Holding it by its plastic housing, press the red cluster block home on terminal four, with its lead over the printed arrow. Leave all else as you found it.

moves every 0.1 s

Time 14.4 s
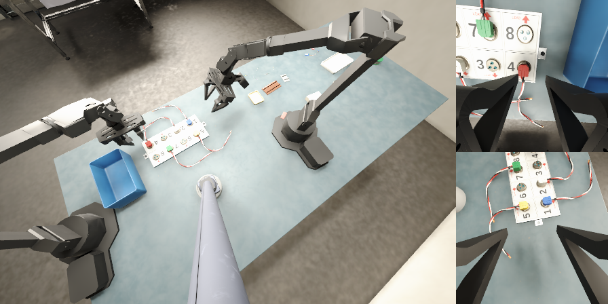C568 R483626350455586477453499588066 L409639317496600500415497448036

L497476494
hold
hold
hold
hold
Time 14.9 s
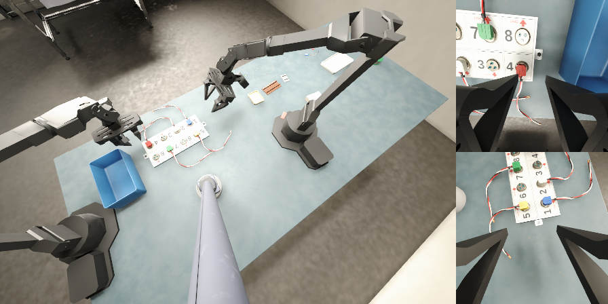C568 R483626350455586477453499588066 L409637316496600500415496447036

hold
hold
hold
hold
hold
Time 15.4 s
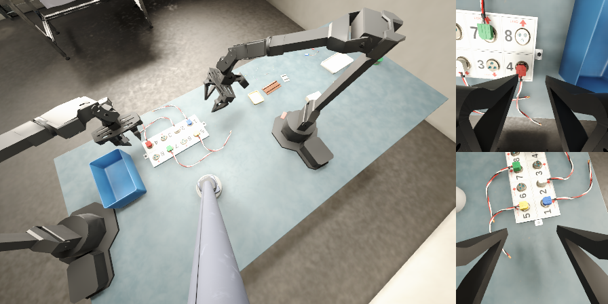C568 R483626350455586477453499588066 L409637316496600500415496447036

done
